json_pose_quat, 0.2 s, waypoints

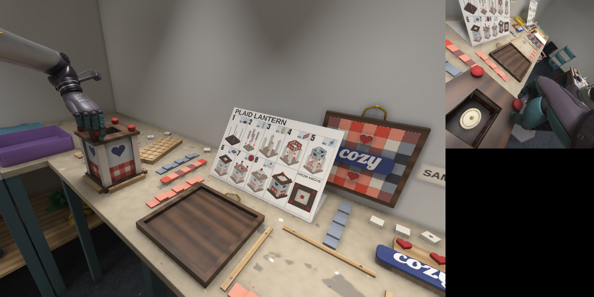R 449 383 211, 0 0 -100, 22 -98 0, 21, tips 16 22 124, 15 72 125, 7 44 68, -10 40 59, -22 41 52. Base. Camera 265 -339 466, 67 62 -41, 69 -72 4
{"arm": {"position": [0.449, 0.383, 0.211], "rotation": [0.000, 0.994, 0.109, 0.000], "gripper": 0.021, "thumb": [0.016, 0.022, 0.124], "index": [0.015, 0.072, 0.125], "middle": [0.007, 0.044, 0.068], "ring": [-0.010, 0.040, 0.059], "little": [-0.022, 0.041, 0.052]}, "base": [0.000, 0.000, 0.000]}

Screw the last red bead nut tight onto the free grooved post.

{"arm": {"position": [0.449, 0.383, 0.213], "thumb": [0.016, 0.022, 0.125], "middle": [0.006, 0.044, 0.074], "ring": [-0.010, 0.040, 0.062], "little": [-0.021, 0.040, 0.058]}}
